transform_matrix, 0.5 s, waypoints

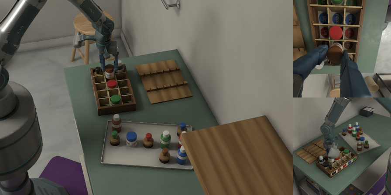R 562 62 112, 0 0 -100, -80 60 0, 41. Base. Camera -156 -1238 1432, 42 56 -72, 82 -57 4
matrix: -0.596 -0.803 0.000 0.562 -0.803 0.596 -0.003 0.062 0.002 -0.002 -1.000 0.112; gripper: 0.041
base: 0.000 0.000 0.000

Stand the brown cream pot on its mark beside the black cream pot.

matrix: -0.596 -0.803 0.001 0.563 -0.803 0.596 -0.004 0.059 0.003 -0.003 -1.000 0.087; gripper: 0.038
